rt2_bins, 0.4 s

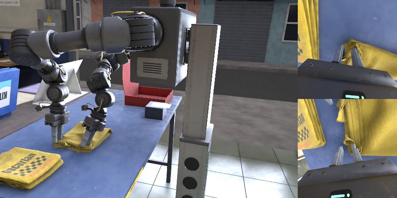R 332 186 840, 29 34 -90, 4 -94 -34, 26. L 471 194 838, 0 13 -99, 5 -99 -13, 26. Base. Camera -223 999 1331, 31 -91 -28, -94 -33 4

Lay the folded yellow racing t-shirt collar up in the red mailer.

0 128 123 158 133 128 128 171 128 124 158 118 129 128 172 128 128 128
